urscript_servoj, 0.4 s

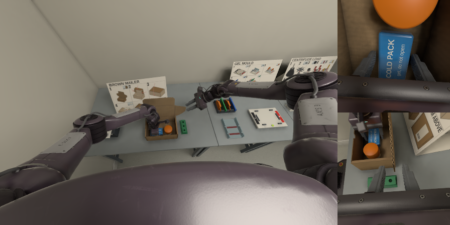R joints 83 42 -129 71 -13 43 -130, 548 -174 197, 1 72 -69, 100 -2 0, 32. L joints 53 10 -96 53 -57 -21 -142, 462 61 19, 0 0 -100, -100 0 0, 67. Torso joints 912. Base. Camera 126 -8 828, 53 -4 -85, -8 -100 0
servoj([1.4569, 0.7394, -2.2430, 1.2383, -0.2299, 0.7558, -2.2620]) # right
rq_move(182) # right
servoj([0.9246, 0.1828, -1.6698, 0.9246, -0.9900, -0.3743, -2.4780]) # left
rq_move(101) # left
set_torso([0.912])
set_base([0.000, 0.000, 0.0000])

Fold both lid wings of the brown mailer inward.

servoj([1.4572, 0.7396, -2.2430, 1.2394, -0.2301, 0.7548, -2.2619]) # right
servoj([0.9574, 0.2319, -1.6472, 1.0372, -1.0523, -0.4001, -2.4185]) # left
